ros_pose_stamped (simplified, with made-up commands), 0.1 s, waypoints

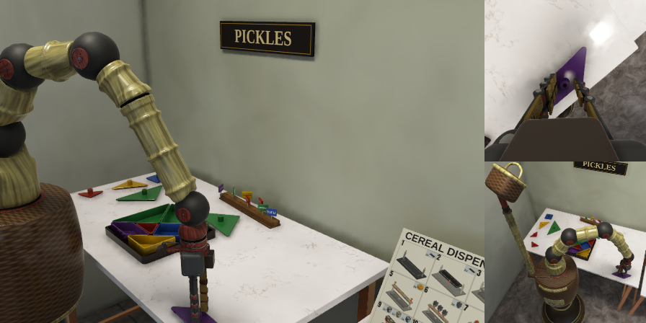R 147 -577 36, 0 0 -100, -87 -50 0, 38. Base. Camera -626 -1242 757, 79 53 -31, 56 -83 -1
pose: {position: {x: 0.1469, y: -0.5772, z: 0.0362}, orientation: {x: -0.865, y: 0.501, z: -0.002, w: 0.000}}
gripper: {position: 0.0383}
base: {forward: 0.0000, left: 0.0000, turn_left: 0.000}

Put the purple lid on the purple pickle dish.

pose: {position: {x: 0.1471, y: -0.5761, z: 0.0315}, orientation: {x: -0.865, y: 0.501, z: -0.002, w: 0.000}}
gripper: {position: 0.0280}
base: {forward: 0.0006, left: 0.0003, turn_left: 0.000}
